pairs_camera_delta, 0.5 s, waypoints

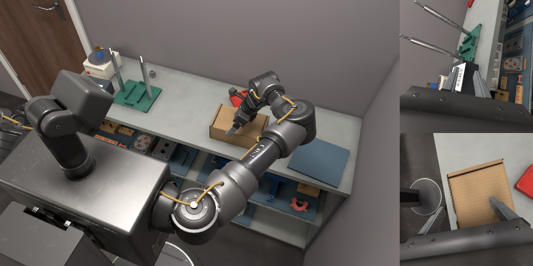R 135 -39 1300, -38 45 81, 37 -73 58, 102. L -527 -134 1424, 82 -24 52, -8 85 53, 34. Base. Camera 1123, -4 -60 -80

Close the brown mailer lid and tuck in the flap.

R: position x=+0 y=+2 z=+1 rotation rx=-0.8 ry=-0.2 rz=+0.2 grip=-1 | L: position x=-6 y=-1 z=+3 rotation rx=-0.1 ry=+0.0 rz=-0.2 | base forward=+0 left=+0 turn_left=+0.0
